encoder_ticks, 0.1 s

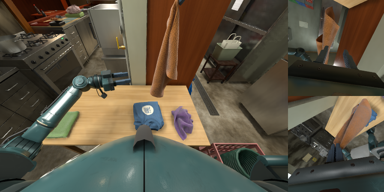R joints 109 29 -63 63 112 -98 -93, 538 -114 1404, 14 59 -79, -60 -59 -55, 2. L joints 27 38 -27 100 113 -46 -62, 513 90 1113, 34 -94 -8, 94 34 -1, 48. Torso joints 503. Base. Head 0 49. Camera 108 0 1428, 66 0 -75, 0 -100 0
3289,2377,1328,2761,3325,935,992,2,2353,2482,1737,3187,3338,1529,1338,48,503,0,0,2048,2049,2603

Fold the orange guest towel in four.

3290,2376,1328,2759,3325,934,990,0,2353,2482,1737,3186,3338,1529,1337,48,503,-5,33,2048,2050,2603
